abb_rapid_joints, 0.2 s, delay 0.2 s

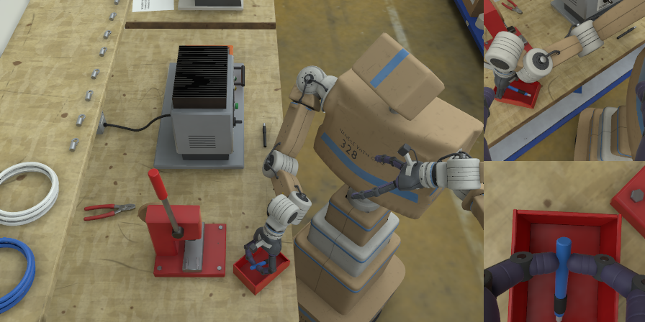R joints 52 -11 -51 74 53 -105 91, 527 -54 62, 43 -2 -90, -4 -100 0, 5, tips 0 -12 130, 0 10 131. L joints 110 42 -35 131 -76 32 -141, 262 83 398, 18 -77 -61, -98 -20 -3, 126, tips 0 75 146, 0 -74 147. Torso joints 466. Camera 992 346 1335, -45 -44 -78, -71 71 1
T_ROB_R: MoveAbsJ [52.4,-10.8,-51.1,74.3,52.9,-105.3,90.7], vmax, fine, tool0;
T_ROB_R: g_MoveTo 5.3;
T_ROB_R: Set_thumb [0.0,-12.4,129.9];
T_ROB_R: Set_index [0.0,9.6,130.8];
T_ROB_L: MoveAbsJ [110.4,41.9,-34.8,131.5,-76.0,32.1,-140.5], vmax, fine, tool0;
T_ROB_L: g_MoveTo 126.1;
T_ROB_L: Set_thumb [0.0,74.6,146.0];
T_ROB_L: Set_index [0.0,-74.1,146.5];
Set_torso [466.1];

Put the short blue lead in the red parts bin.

T_ROB_R: MoveAbsJ [52.3,-10.6,-51.1,75.0,53.1,-105.4,90.7], vmax, fine, tool0;
T_ROB_R: g_MoveTo 7.0;
T_ROB_R: Set_thumb [0.0,-14.5,130.0];
T_ROB_R: Set_index [0.0,11.5,130.8];
